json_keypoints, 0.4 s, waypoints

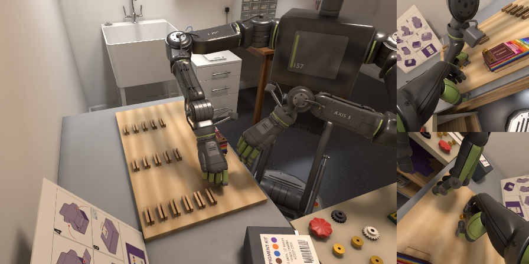R 523 -157 19, 0 -1 -100, 65 76 0, 13, tips 17 27 106, 18 67 107, 6 44 74, -10 40 66, -22 39 60. L 430 -89 88, -9 -11 -99, -80 61 0, 35, tips 15 -22 125, 21 -71 125, 4 -72 126, -12 -73 122, -27 -75 109. Base. Camera 1046 66 618, -71 -39 -59, -48 88 0
{"right": {"points": [523.0, -155.6, 139.0, 512.3, -169.2, 19.1, 533.9, -143.8, 18.9], "thumb": [17.4, 27.0, 106.3], "index": [17.5, 67.1, 107.3], "middle": [6.5, 43.7, 73.9], "ring": [-9.8, 39.9, 66.1], "little": [-21.5, 38.9, 59.9]}, "left": {"points": [440.5, -75.1, 207.1, 407.7, -72.1, 88.5, 451.4, -105.4, 88.3], "thumb": [14.6, -21.7, 124.6], "index": [20.9, -71.5, 125.2], "middle": [4.1, -71.6, 125.8], "ring": [-12.4, -72.7, 121.6], "little": [-27.2, -74.8, 109.1]}, "base": [0.0, 0.0, 0.000]}

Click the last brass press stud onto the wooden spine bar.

{"right": {"points": [523.4, -155.5, 139.0, 515.0, -166.4, 19.0, 532.2, -146.2, 18.9], "thumb": [17.4, 32.0, 106.3], "index": [17.5, 63.1, 107.3], "middle": [6.5, 43.7, 74.1], "ring": [-9.9, 39.9, 66.0], "little": [-21.7, 38.8, 59.6]}, "left": {"points": [440.4, -75.3, 207.1, 407.6, -72.2, 88.5, 451.5, -105.6, 88.2], "thumb": [14.7, -21.3, 124.6], "index": [20.9, -71.8, 125.7], "middle": [4.1, -71.5, 125.8], "ring": [-12.5, -73.0, 121.7], "little": [-27.1, -74.7, 109.1]}, "base": [-0.1, -0.1, 0.000]}
